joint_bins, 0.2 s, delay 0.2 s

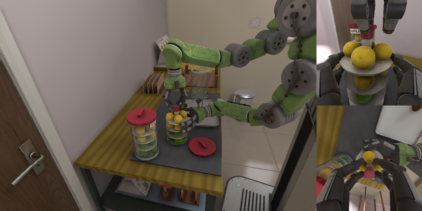R joints -43 33 33 42 128 137 -45, 492 190 211, 1 0 -100, -80 -60 -1, 19, tips 18 -18 147, 18 17 146, -18 20 148, -18 -20 148. L joints -38 -17 24 67 59 101 -15, 484 200 127, 69 72 -3, 72 -69 0, 100, tips 18 52 147, 18 -64 145, -18 -71 147, -18 71 147. Torso joints 835. Base. Camera 184 861 632, 45 -74 -50, -88 -47 -8

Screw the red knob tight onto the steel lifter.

126 127 121 141 119 139 199 39 128 128 128 128 128 128 128 127 128 128 128 128 128 128 128 128 128 128 128 172 128 128 128 128 128 128 128 128 128 128 128 128 128 128 128 128
